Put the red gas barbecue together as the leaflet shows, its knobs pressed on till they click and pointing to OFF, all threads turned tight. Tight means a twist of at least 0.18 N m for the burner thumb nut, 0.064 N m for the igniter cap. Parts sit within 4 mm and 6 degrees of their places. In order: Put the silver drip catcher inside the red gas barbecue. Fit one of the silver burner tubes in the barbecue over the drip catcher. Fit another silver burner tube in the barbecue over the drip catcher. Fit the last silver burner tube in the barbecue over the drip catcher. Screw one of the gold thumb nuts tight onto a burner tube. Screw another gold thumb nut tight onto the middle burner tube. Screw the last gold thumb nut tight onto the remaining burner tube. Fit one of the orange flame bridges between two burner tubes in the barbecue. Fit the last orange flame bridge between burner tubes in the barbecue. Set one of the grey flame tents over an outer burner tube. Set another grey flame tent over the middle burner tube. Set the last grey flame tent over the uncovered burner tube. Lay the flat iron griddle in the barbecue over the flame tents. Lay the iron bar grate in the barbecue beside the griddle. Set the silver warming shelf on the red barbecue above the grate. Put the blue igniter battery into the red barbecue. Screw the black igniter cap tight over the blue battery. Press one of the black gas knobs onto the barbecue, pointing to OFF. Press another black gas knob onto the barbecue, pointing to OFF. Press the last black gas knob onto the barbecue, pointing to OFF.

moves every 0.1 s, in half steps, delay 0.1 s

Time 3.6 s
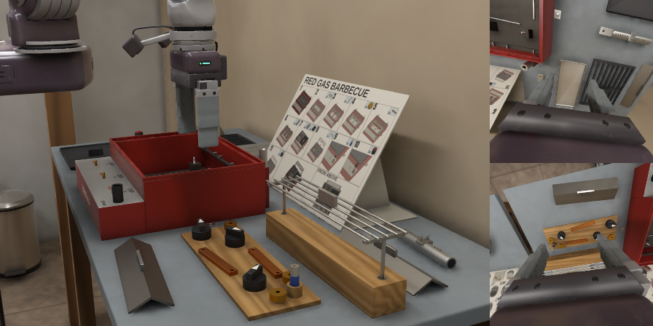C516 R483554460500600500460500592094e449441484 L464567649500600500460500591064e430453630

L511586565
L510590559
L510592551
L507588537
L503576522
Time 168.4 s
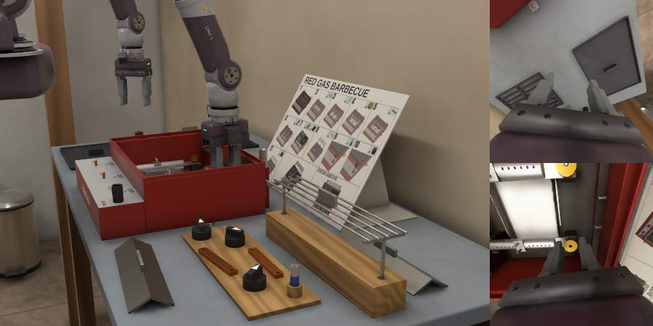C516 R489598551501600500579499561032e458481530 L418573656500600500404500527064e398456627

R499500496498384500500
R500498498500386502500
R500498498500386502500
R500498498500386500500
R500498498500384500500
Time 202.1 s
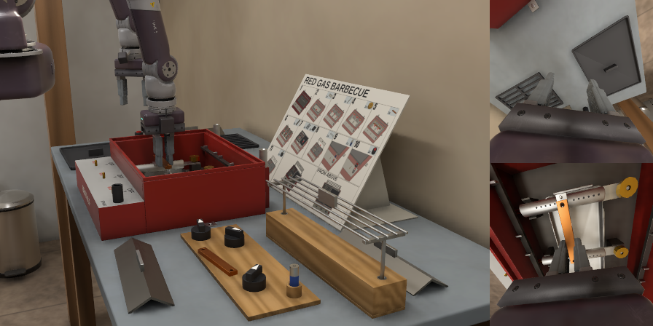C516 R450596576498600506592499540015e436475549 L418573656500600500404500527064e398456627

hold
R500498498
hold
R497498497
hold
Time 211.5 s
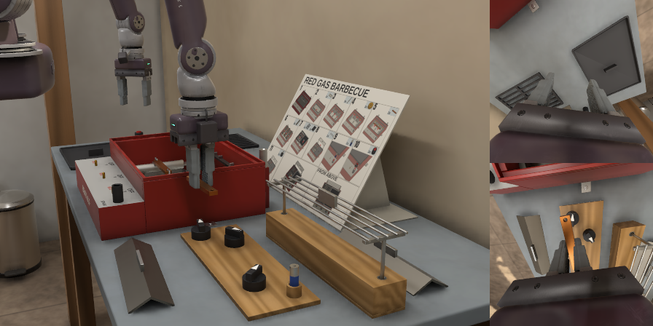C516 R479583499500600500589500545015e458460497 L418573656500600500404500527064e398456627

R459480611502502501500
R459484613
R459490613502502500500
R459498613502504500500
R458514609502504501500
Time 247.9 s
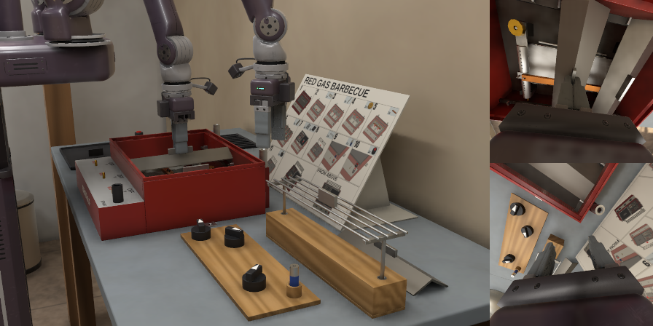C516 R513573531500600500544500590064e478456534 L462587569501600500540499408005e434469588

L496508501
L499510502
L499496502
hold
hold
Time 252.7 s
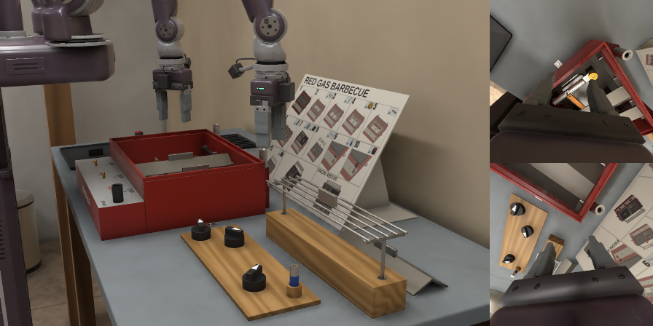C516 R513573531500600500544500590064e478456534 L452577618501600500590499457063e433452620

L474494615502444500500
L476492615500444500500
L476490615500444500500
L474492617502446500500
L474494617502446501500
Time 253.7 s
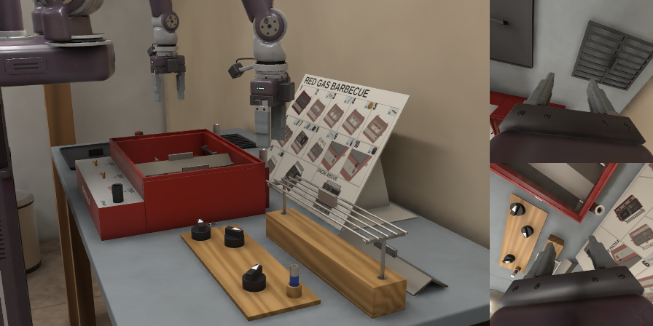C516 R513573531500600500544500590064e478456534 L440573680501600500585499552063e420451663

L477494602502458501500
L482494580502466501500
L488496554502476500500
L492498529502488500500
L496498511
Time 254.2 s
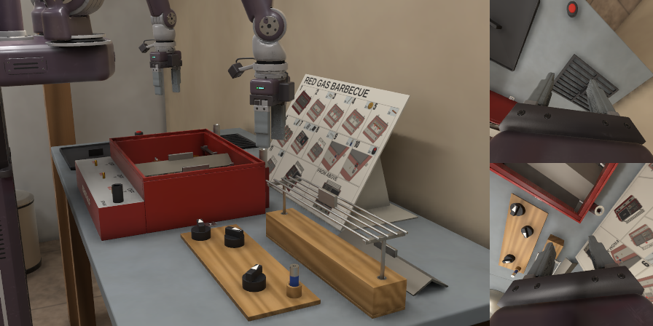C516 R513573531500600500544500590064e478456533 L435572704501600500563499578063e414454675

hold
hold
hold
hold
L498498499
L499498496
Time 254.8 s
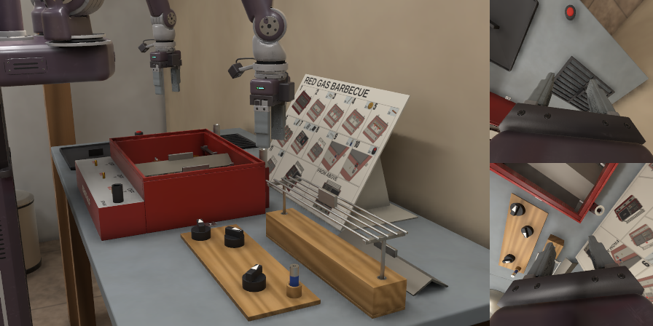C516 R513573531500600500544500590064e478456534 L435572705501600501562499579063e414455676

hold
hold
hold
B500498500
B501488500
B502473500
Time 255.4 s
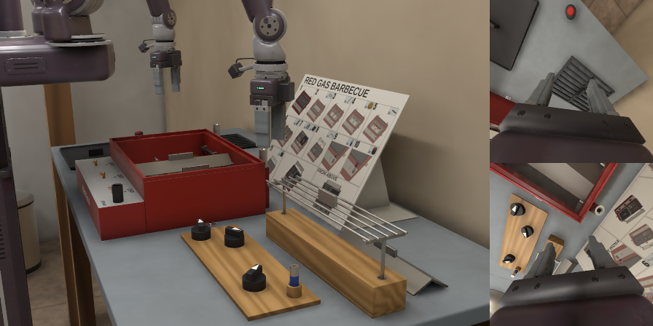C516 R513573531500600500544500590064e478456533 L435572705501600501562499579063e414454676

B503459501
B504449501
B505444500
B505446500
B504453501
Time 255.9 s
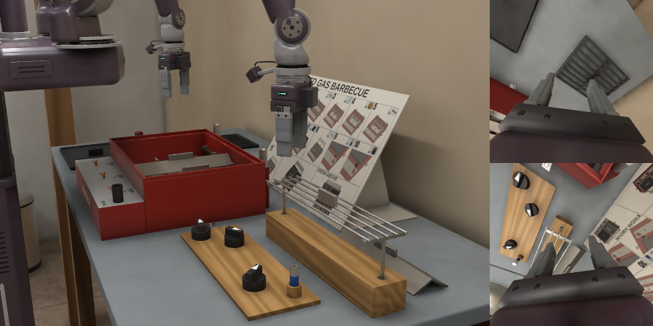C516 R525573510500600500544500590064e489456513 L446571684501600501562499579063e425454655

B503464501
B502479500
hold
hold
hold
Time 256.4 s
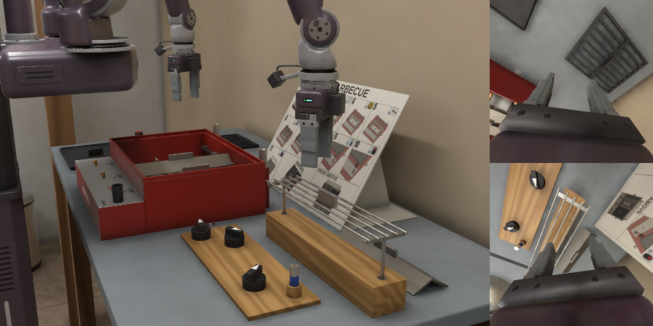C516 R533573496500600500543500590064e496455500 L454572670501600501562499579063e432455642

hold
hold
hold
hold
hold
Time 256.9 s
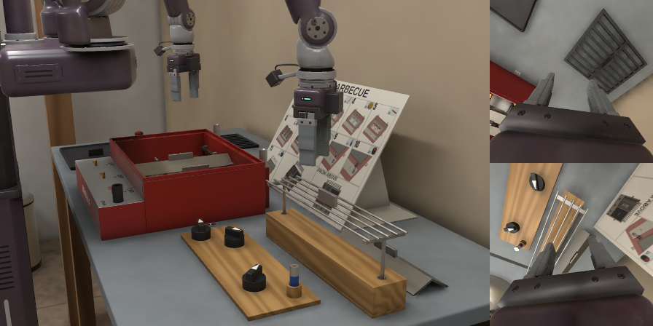C516 R532573497500600500543500590064e496456499 L454572671501600501562499579063e432454642

hold
R520502487500514500500
R546506470500532500500
R571512454500550500500
R591518443500562500500
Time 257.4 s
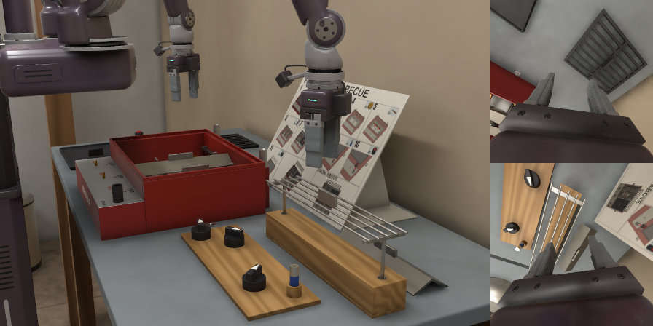C516 R537573494500600500553500585064e499459498 L453572671501600501562499579063e432455642

R595534440500564500500
R585552445498560499500
R561572461498544499500
R534582478499526496500
R514568490499512496500
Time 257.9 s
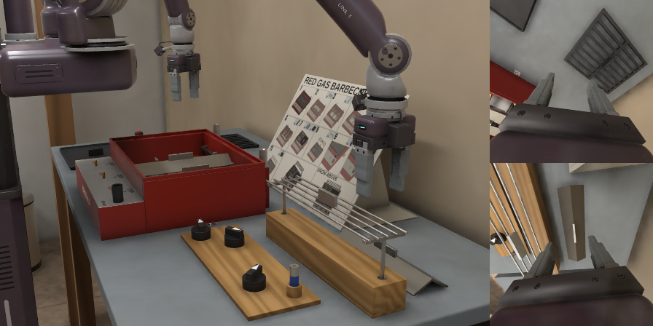C516 R560586481499600500589501546064e509483490 L454572671501600501562499579063e432454642

R503544497
R500522500
hold
R498498500
hold
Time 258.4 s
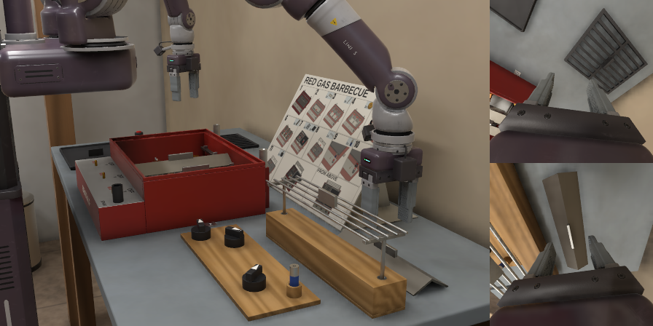C516 R562597479500600500591500541064e510494489 L453572671501600501562499579063e432454642

hold
hold
hold
R497496503
hold
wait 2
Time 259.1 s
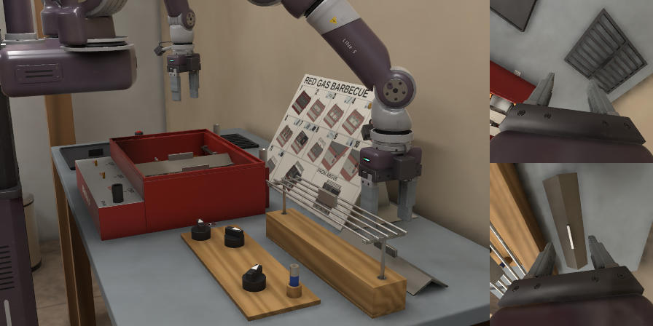C516 R562596479500600500591500541064e510494489 L453572671501600501562499579063e432454642

R498512499500500500462
R497526497
R497536497
R495540497
R495536497
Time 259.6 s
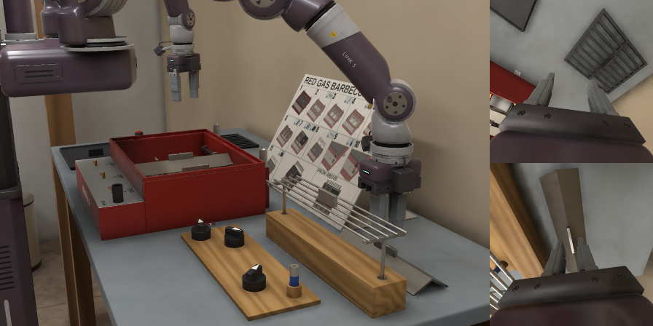C516 R562603479500600500591500541026e511499489 L453572671501600501562499579063e432454642

R498528499
R498518500
R498508500
hold
hold
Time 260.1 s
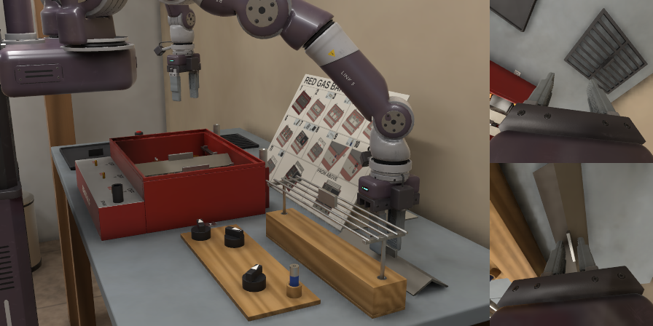C516 R562609479500600500591500541026e510506489 L453572671501600501562499579063e432454642

R498498500500500500474
hold
hold
hold
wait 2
R498474500
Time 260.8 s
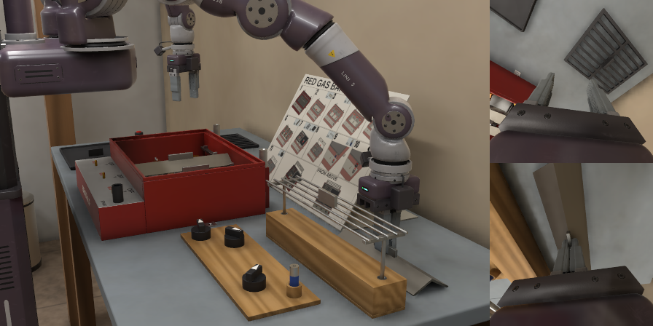C516 R562609479500600500591500541005e510507489 L453572671501600501562499579063e432454642

R496444501500498500500
R493412506500492500500
R488390511500484500500
R480380519500472502500
R470382528500458502500
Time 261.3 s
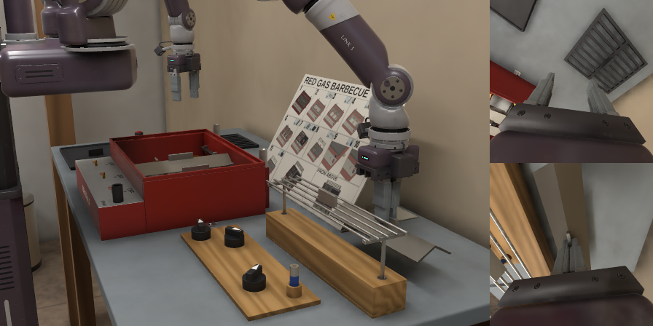C516 R561592480501600500588499547005e510488490 L454572671501600501562499579063e432454642

R462392538500442502500
R455406546500430502500
R450426551500422502500
R447444554500418502500
R449460553500418502500
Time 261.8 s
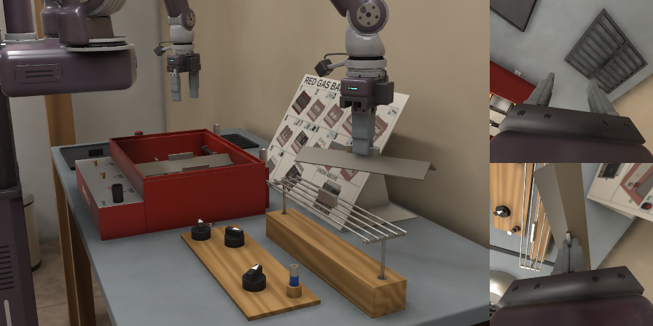C516 R551566490501600500550500587005e501460496 L453572671501600501562499579063e432454642

R450470551500418502500
R450478551500418502500
R450484551500420502500
R449488551500418502500
R449492551500418502500
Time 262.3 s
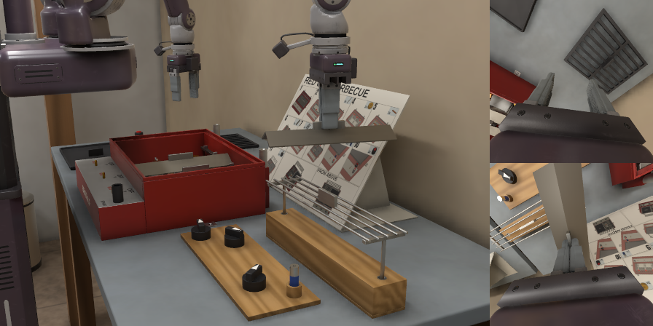C516 R538559505501600500475501597005e492448505 L453572671501600501562499579063e432455642

R444498557500418502500
R437504564500420502500
R431506572502420501500
R422508580502420501500
R419510583500422500500
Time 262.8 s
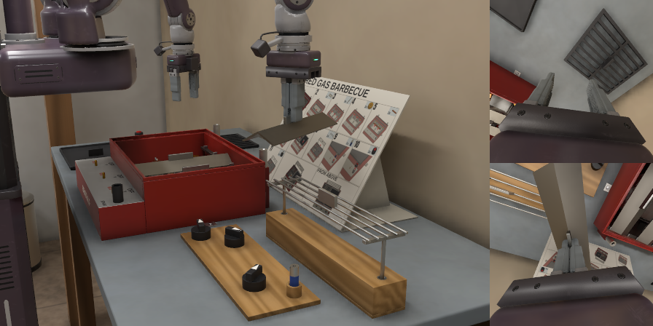C516 R522559521500600500415500552005e485443515 L453572671501600501562499579063e432455642

R416512586500420500500
R416512586502420501500
R419510583502420501500
R421510583500420502500
R421510583500418502500
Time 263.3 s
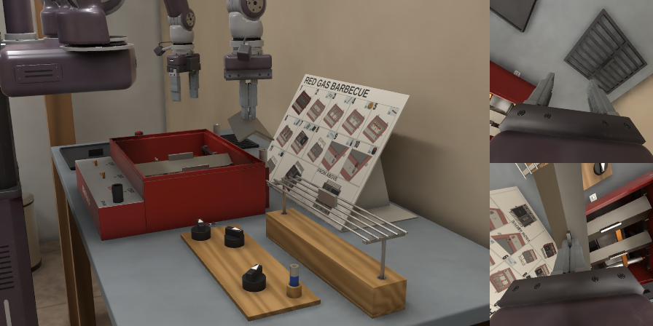C516 R499563545501600499402501479005e475441530 L453572671501600501562499579063e432455642

R421510581503418503500
R422510580503420503500
R422510580502420501500
R421512581502420501500
R419512583500420502500
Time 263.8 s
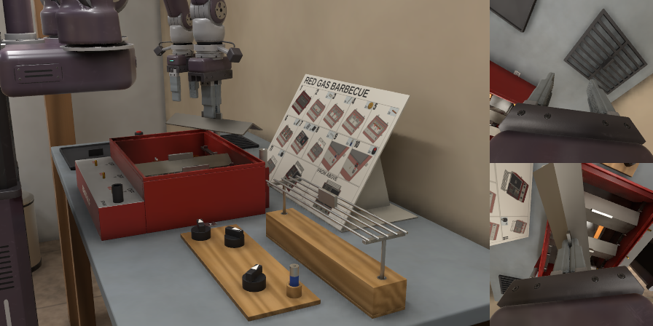C516 R476566569501600499451500413005e461445549 L453572671501600501562499579063e432455642

R418510585500418502500
R418510585502420501500
R419514583503424503500
R432524568503434503500
R452534548502450501500
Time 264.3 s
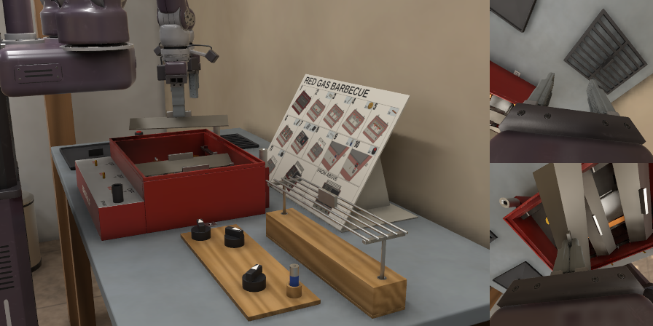C516 R456570590501600499516499401005e449450561 L453572671501600501562499579063e432454642

R474536527502470501500
R490530509
R498516500
hold
hold
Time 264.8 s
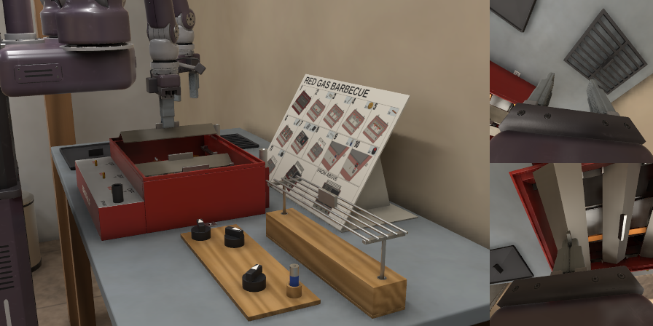C516 R450578597500600500540500408005e445458567 L453572671501600501562499579063e432454641

hold
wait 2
R501500496
hold
R499498496
hold
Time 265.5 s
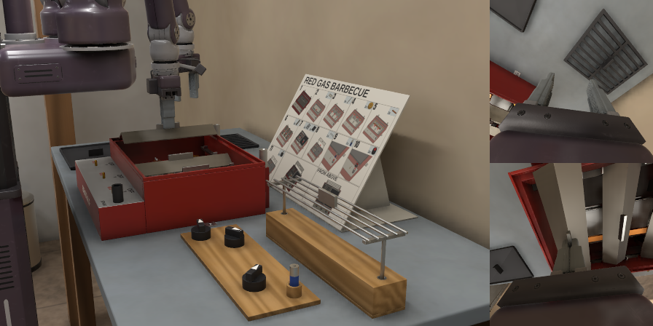C516 R450578597500600500540500408005e445458567 L453572671501600501562499579063e432455641

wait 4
R497500497
R497502495
R496504493
R496508493
R497508495
R500508498
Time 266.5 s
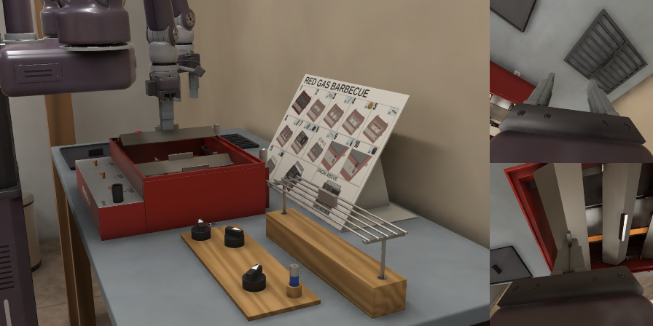C516 R449580596500600500540500408005e445459568 L453572671501600501562499579063e432454641

R500508498
R500508498
R500508498
R500508498
R499508496
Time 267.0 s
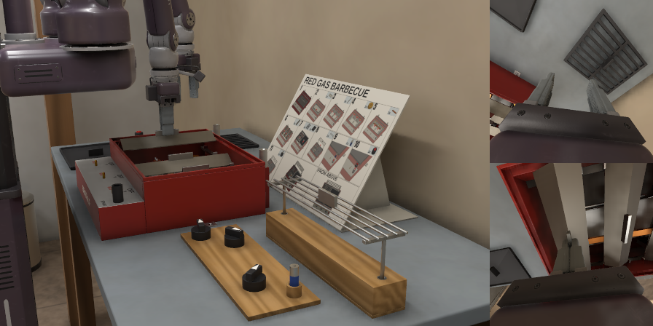C516 R449583596500600500540500408005e445461569 L453572671501600501562499579063e432454641

R499508496
R498508499
R498508499
R500508498
R500508498
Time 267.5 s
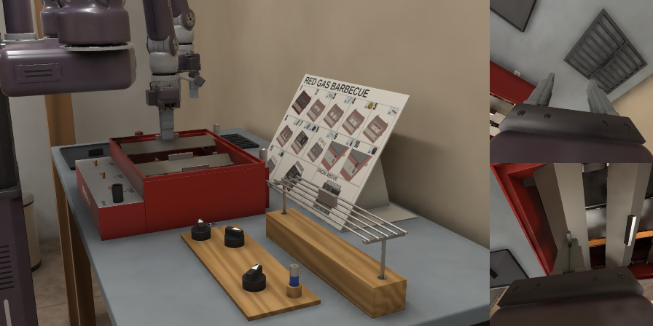C516 R449585596500600500540500408005e445464570 L453572671501600501562499579063e432454641

R499510496
R499510496
R500508498
R500508498
R499508496
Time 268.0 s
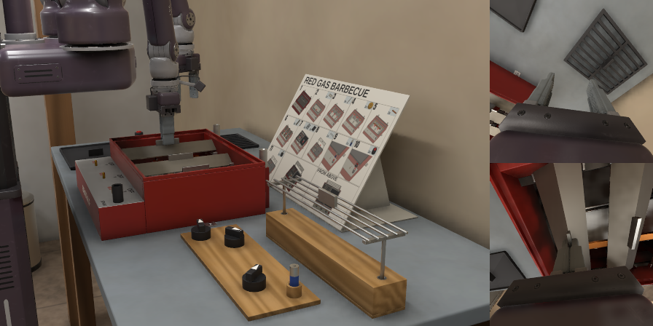C516 R449589596500600500540500408005e446466571 L453572671501600501562499579063e432454641

R499508496
R500508498
R500508498
R499506496
R499498496
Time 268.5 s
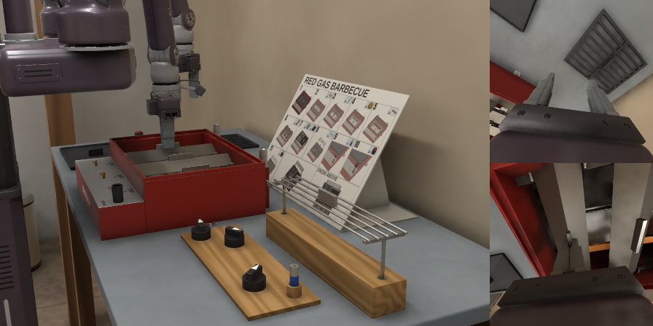C516 R449591596500600500540500408005e446468572 L453572671501600501562499579063e432454641

hold
hold
hold
hold
hold
R498498499500500498513 L478502495500490500500
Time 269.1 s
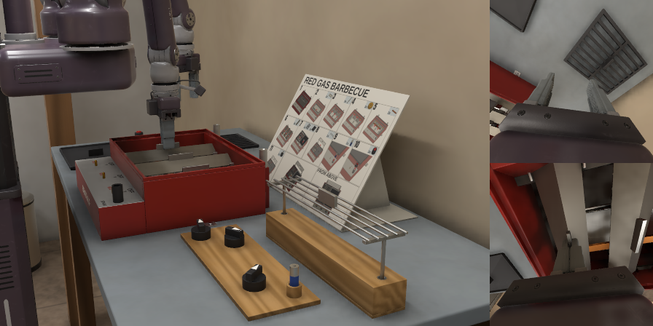C516 R449591596500600500540500408005e446468572 L453572671501600501562499579063e432454641

R498494499500500498540 L453508493499480502500
R499478496500500500540 L426516491500468502500
R502458491500502500518 L405522490500460500500
R521448466500508500500 L394522488500456500500
R541450439500516500500 L390522487500456502500
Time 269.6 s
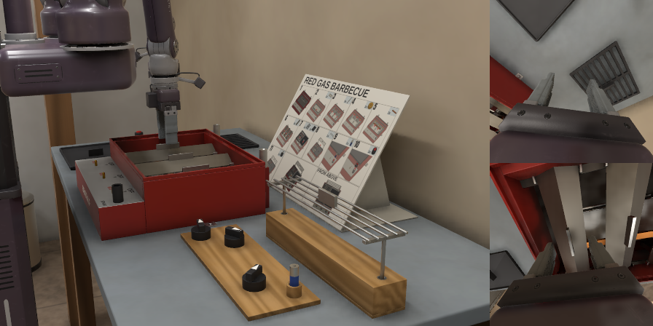C516 R450585595501600500539500408064e446464570 L435576670501600500539500592063e425454644

R557466419500522500500 L392522487500454502500
R565482409500528500500 L392524487500452502500
R566492404500532500500 L390524487500450502500
R565492402498536499500 L390526489500448502500
R565492402498540499500 L392530489500448502500
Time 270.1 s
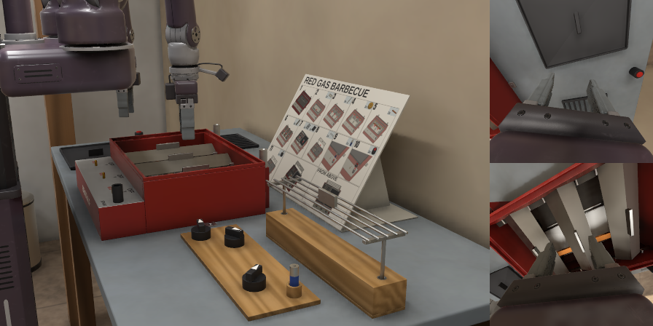C516 R467578572500600501515501401064e458454558 L406583667500600500494500600063e406457651

R567492402500542500500e534494471 L396536488500448500500e417536503
R567492404500544500500 L415546489500458500500e430548492
R569490403500544500500 L439552494502470501500
R572490405498544500500 L468546495502484501500e475548498
R572490407498546500500 L487534497500494502500e491536498
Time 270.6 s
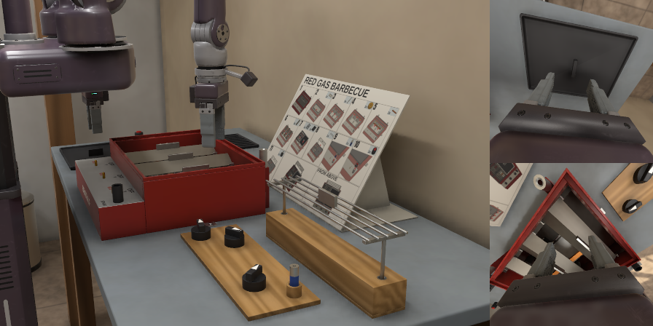C516 R484577546500600501475501403064e477450543 L384595664501600500457500590063e387468652

R572488407500546500500 L495516497
R575488408500546498500 L500504498
R574488406498544499500
R574486404498540500500
R574488404500538500500
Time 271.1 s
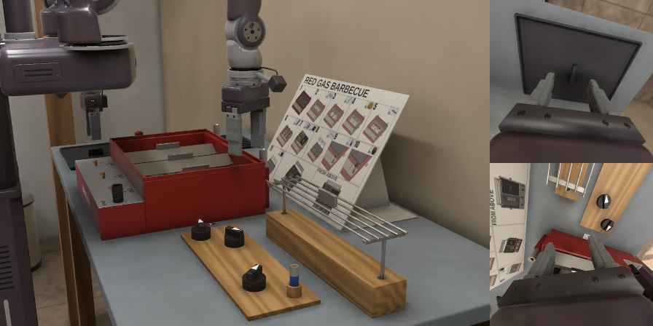C516 R503575521500600500437500422064e493449520 L383599664500600500456500590063e386473652

R572488405500534498500
R569490401500532498500
R569492401500528500500
R569492401498524500500
R567492402498522499500
